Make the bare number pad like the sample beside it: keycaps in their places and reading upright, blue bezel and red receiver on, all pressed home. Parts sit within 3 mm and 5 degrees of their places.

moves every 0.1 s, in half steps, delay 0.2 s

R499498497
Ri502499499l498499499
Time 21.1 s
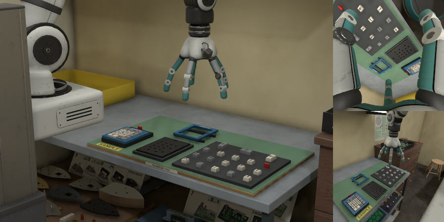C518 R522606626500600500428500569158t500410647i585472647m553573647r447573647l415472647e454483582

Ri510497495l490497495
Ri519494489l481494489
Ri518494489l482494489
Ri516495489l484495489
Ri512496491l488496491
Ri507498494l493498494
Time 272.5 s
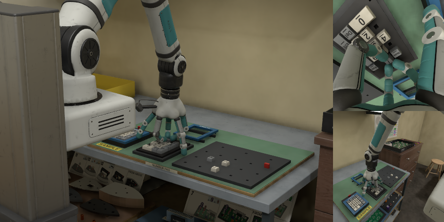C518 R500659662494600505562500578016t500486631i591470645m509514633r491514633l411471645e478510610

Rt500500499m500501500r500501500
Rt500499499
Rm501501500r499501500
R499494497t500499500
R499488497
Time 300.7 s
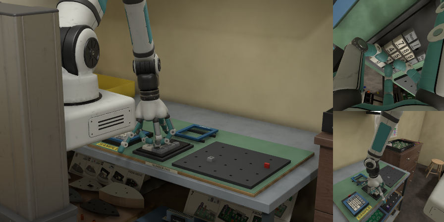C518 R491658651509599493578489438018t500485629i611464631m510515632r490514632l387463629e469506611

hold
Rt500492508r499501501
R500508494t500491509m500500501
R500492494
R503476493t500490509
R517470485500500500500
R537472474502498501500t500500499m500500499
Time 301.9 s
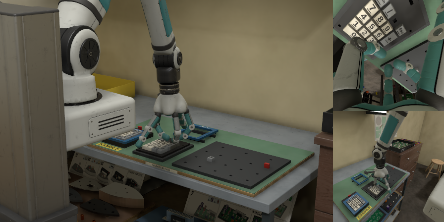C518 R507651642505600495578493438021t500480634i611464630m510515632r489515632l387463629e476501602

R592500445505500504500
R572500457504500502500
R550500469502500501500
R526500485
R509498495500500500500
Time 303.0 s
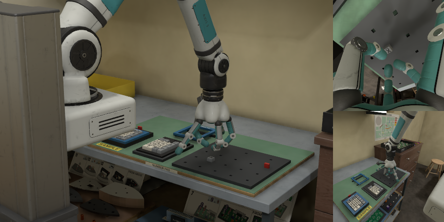C518 R533652627500600500579500438020t500482632i612464630m510515632r489515632l387463629e492503591

R501526498
R501524498
R499520497
R499512497
R501506498
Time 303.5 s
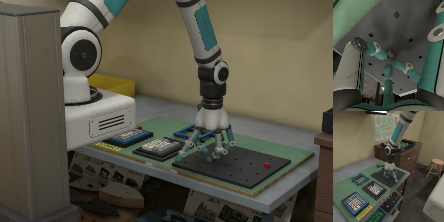C518 R533658628500600500578500438020t500482632i612464630m510515632r489515632l387463629e495507594

hold
hold
Rt500502500i501500499m499499500r501499500
Rt500505500m497496500r503496500
hold
Rt500505500i502499498m497496500r503496500
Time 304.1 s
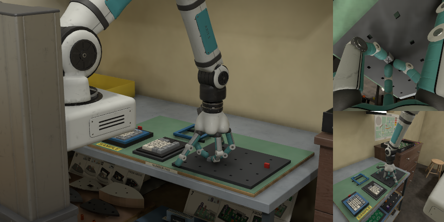C518 R533660628500600500578500438020t500482632i611464631m510515632r489515632l387463629e496508594

Rt500501499m500499499r500500499
Rt500503497i501499499m499498497r502498497l502501502
Rt500505495i497501502m497496496r503496496l506502505
Ri493502506m497495496
Rl506502505
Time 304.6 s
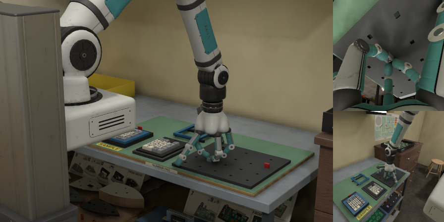C518 R533660628500600500579500438015t500485633i612464630m509513633r491513633l387463629e496508594

Ri494502505l506502505
Ri494502505l506502505
Ri494502505l506502504
Rl506502504
Ri498501501l507502504
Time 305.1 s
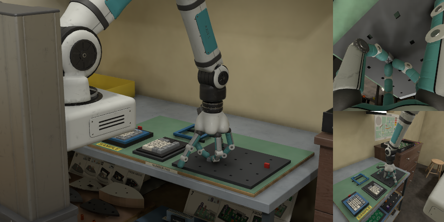C518 R533660628500600500578500438015t500485633i603466637m509513633r491513633l396466637e496508594

R499496497l507502504
R499494497i499501501l507502504
R498492499i496501502l507502504
R498488499
R501486498i498500501
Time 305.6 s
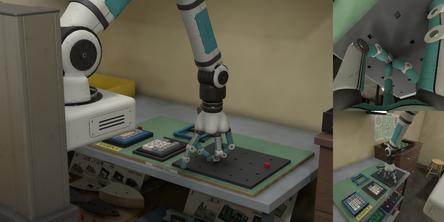C518 R533660627500600500579500438015t500485633i600468640m509513633r491513633l406469642e496508594

R500482500500496500500i497501501
R488474512500478500500i496501502
R471470527500458500500
R454472548500430500500i496502502
R441480564500408500500
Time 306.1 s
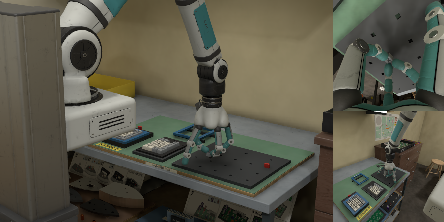C518 R532655629500600500583500444015t500485633i594469643m509513633r491513633l410471645e493505593

R433490572500398500500
R430496573499394502500
R431500571501394503500
R435504566502400501500
R450508553502420501500
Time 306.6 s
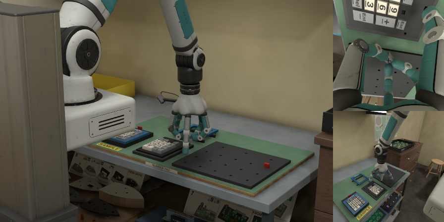C518 R516651646500600499597500525015t500485633i590471645m509513633r491513633l410471645e483504601

R466510535499446502500
R484508517500472500500
R495506502502492501500
hold
hold
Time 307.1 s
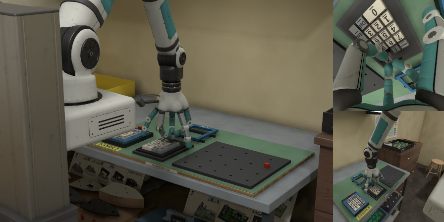C518 R504654659500600499562501578015t500485633i590471645m509513633r491513633l410471645e477507608

R501498498
hold
Rt500506496m496495496r504495496
R501502498t500508495m495494495r505494495
R500508500t500508494i499500500
R498508499
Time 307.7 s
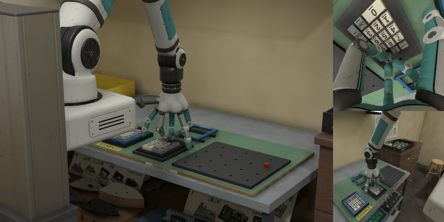C518 R504654659500600500562500578015t500485633i590471645m509513633r491513633l410471645e477507608

R499508497
R500506496
R502504496
R501504498
R499506497
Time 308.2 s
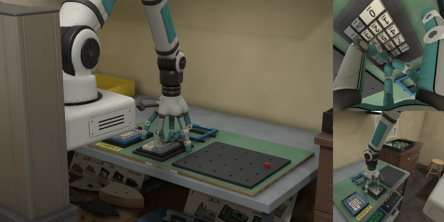C518 R504657659500600500562500578015t500485633i589471645m509513633r491513633l410471645e478509609

R499508497
R500510496
R498512495
R498512495
Rt500507496m495492494r505492494
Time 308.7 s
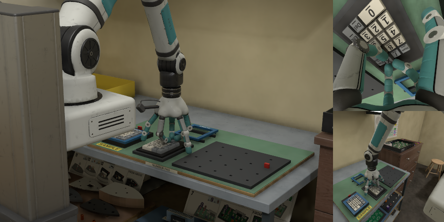C518 R504658659500600500562500578015t500486632i589471645m509513633r491514633l410471645e478510610

hold
hold
R498502495
R497498497t500504498m496494495r504494495
R497498497t500502499m499498499r501498499
Rt500500499m500501500r500501500
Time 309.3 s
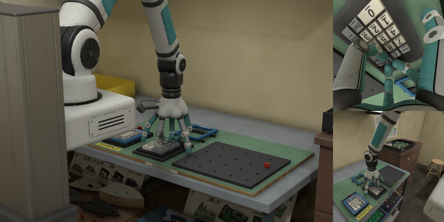C518 R504658659500600500562500578015t500486632i589471645m509514633r491514633l410471645e478510610

Rm501501500
Rt500499499m501502500r499502500
hold
R502498496
Rt500498500i509497495l491497495
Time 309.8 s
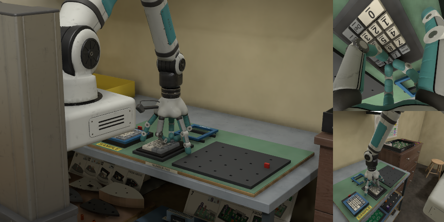C518 R503658659500600500562500578016t500485631i589471645m509514633r490514633l410471645e478510610

R501496498t500498501i516495491m501500500r500499500l487496492
R499492497l487496492
R499488497t500499501i512496492l487496491
Ri510497492l489496491
Ri508497493l491497493
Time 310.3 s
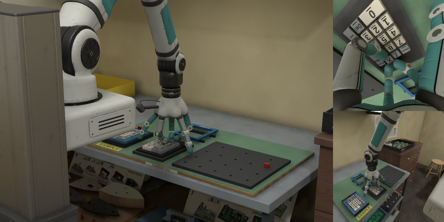C518 R503658659500600500562500578020t500483632i602467638m510515633r489515633l400467639e478509610

R501498498
Rl497499497
hold
Ri501500499
R501494498
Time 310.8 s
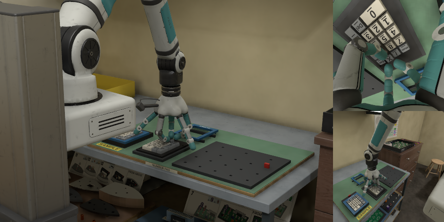C518 R503657659500600500562500578020t500483632i612464630m511515633r490515633l388463630e477509609

R501490498501500498500
R504488502504500495500
R507492509509498493500
R511496511512500492500
R511498511512500492500
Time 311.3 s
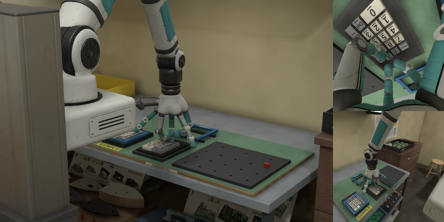C518 R504655660501600501562498578020t500482632i613464629m511515633r490515633l388463629e477508609

R507502509509500493500
R503506503
R501510498
R502510494
R502512494t500499501
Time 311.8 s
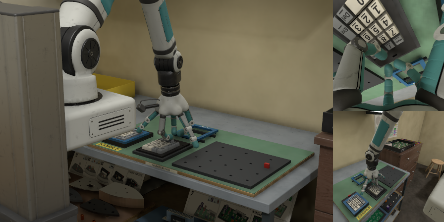C518 R506656663507599509562488578020t500482632i613464629m511515633r490515633l387463629e476507609

R500516494
R498516495t500496504
R499516497t500495506
hold
Rt500494507
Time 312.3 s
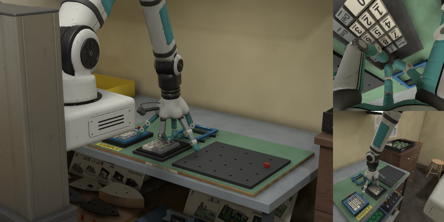C518 R506658662507599509562488578018t500485629i613464629m511515633r490515633l387463629e477509610

Rt500493508
Rt500492508
Rt500491509
R499500497
R499482497t500490510
R504468502500500500500t500486508m502503500r498503500
R512458514499500502500t500485503m504505500r495506500
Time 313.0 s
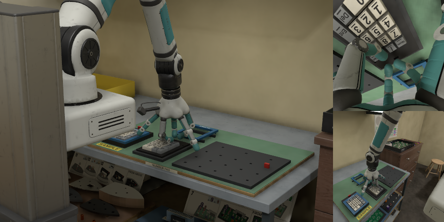C518 R506658663507599509562488578019t500483633i613464629m511515633r490515633l387463629e477509609

R525460534497500501500t500493496m506508500r494508500
R539470553495500502500t500496494m507509500r493510500
R545482562493500506500t500496499m507510504r493510504
R548490568495500507500t500493506m507510509r493510509
R548496568496500505500t500492510m507510512r493510512
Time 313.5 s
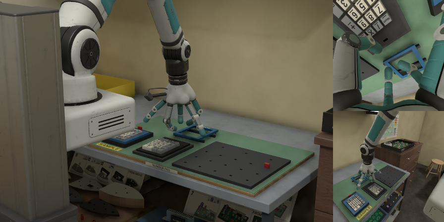C518 R513649672505600506562492578044t500468634i613464629m517523633r483523633l387463629e477508609

R546496565494500504500t500491509m506508509r494507509
R540498554494500504500t500490506m507509506r493509506
R531498541t500489502m507509502r493509502
R519498523499500502500t500489500m507510501r493510501
Rt500488500m507510500r493510500
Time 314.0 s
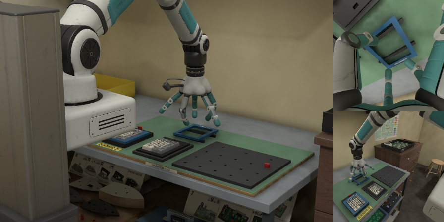C518 R525648689500600500562500578076t500454646i613464629m527538646r473537646l387463629e484523617

R500498500t500487500m507510500r493510500
Rt500487500m507510500r493510500
Rt500488500m507510500r493510500
Rt500489500m507509500r493510500
Rt500489500m507509500r493510500
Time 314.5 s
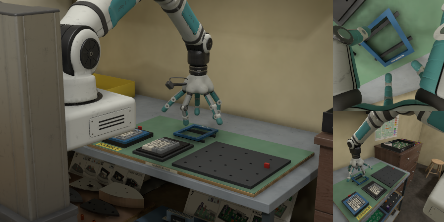C518 R526648691500600500562501578113t500435646i613464629m538552647r462552646l387463629e485527618

Rt500488500m507509500r493510500
Rt500489500m507510500r493509500
Rt500490501m507510500r493509500
Rt500492501m506508500r495507500
Rt500495500
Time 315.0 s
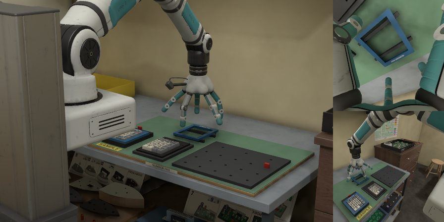C518 R526648691500600500562501578149t500417646i613464629m549567647r451567647l387463629e485527618

Rm501501500r499502500
hold
Rt500499500
R502502496t500504500m498498500r502497500
R502510496501500498500t500505500m496495500r504494500
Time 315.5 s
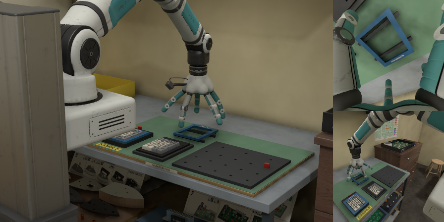C518 R526648691500600500562501578158t500411647i613464629m553573647r447573646l387463629e485527618

R502520496t500506500m494493500r503496500
R499526497m498497500r503496500
R499528497t500503500m498497499r503496500
R500528496t500502500r502497500
R502524496t500503500
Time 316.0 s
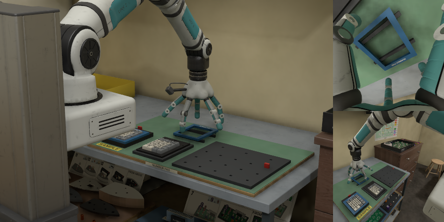C518 R526653691500600500562500578149t500417647i613464629m548566647r452567647l387463629e485530619

R501518498t500501500m499499500r501499500
R499510497502500501500t500506501i497501503m497495501r504495501l502501502
R499502497t500501500i500499500m500500501r500500499l499500500
Ri501500500m501501500r499501500
Rt500498499
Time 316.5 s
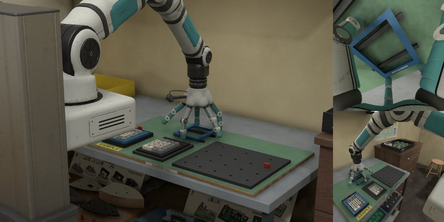C518 R526659691500600500562500578138t500422647i612464630m545562647r455562647l388464630e486534621

hold
Rt500502500m499498500r502497500
Rt500506500m497495500r505494500
Rt500506500m495493500r506492500
Rm497497500r502497500
Rt500497500m497497500r499500500
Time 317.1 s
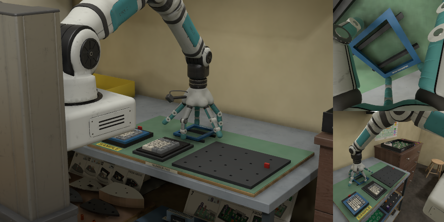C518 R526659691500600500562500578138t500423647i612464630m546563647r455562647l387463629e486533620

Rt500499500m499499500r501498500l501500501
Rt500505501i499500500m497495501r504494501l503501503
Rt500513501i496501503m493490501r508489501l506502505
Rt500515501i494502505m492489501r508489501l507502506
Ri494502505r508489500l506502505
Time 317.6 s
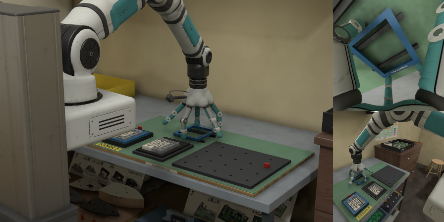C518 R526659691500600500562500578130t500424647i611464631m542558647r458558647l387463629e486533620

Rt500515501i496501503m493490500r507489500l506502505
Rl506502505
Ri498500501m494490500l506502504
R501496498r506490500l505502504
R501494498
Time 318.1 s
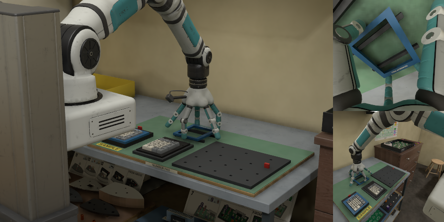C518 R526659691500600500562500578126t500425647i600468640m540557647r460556647l396466637e486533620

R499490497l504501502
R499484497i503499498m495490500r505489500l501500500
R494478489
R483468473l502501501
R467464456l505502503
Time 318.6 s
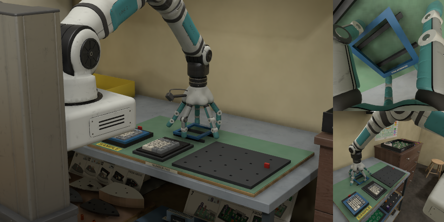C518 R526657691500600500562500578126t500425647i596468642m540557647r460556647l404469642e486532620

R449468435
R436480419
R434490414
R434498414
R433502416
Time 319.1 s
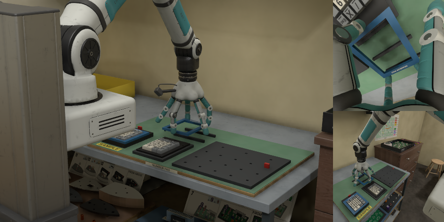C518 R515650678500600501562499578126t500425647i598468642m540557647r459556647l407470644e481515613

R441504423
R458506441
R474508463m496489501l501500500
R489506485
R497502497
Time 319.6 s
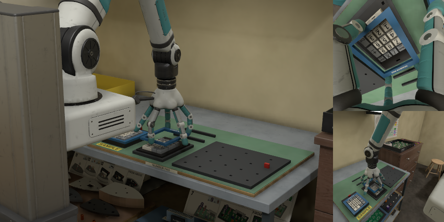C518 R499651657501600501562499578126t500425647i598468642m540557647r459556647l407470644e474504606

R499500497t500515501l502501501
hold
hold
R501498498r504489500l502500501
R501500498
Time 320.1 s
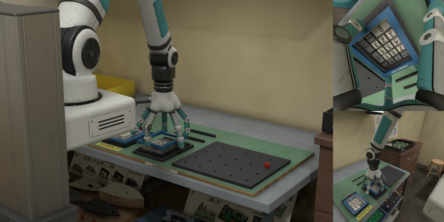C518 R498652655500600500562500578126t500425647i598468642m541556647r460556647l410471645e474503606

R501502498
R501506498
R501508498
R501508498
R501506498
R499506497
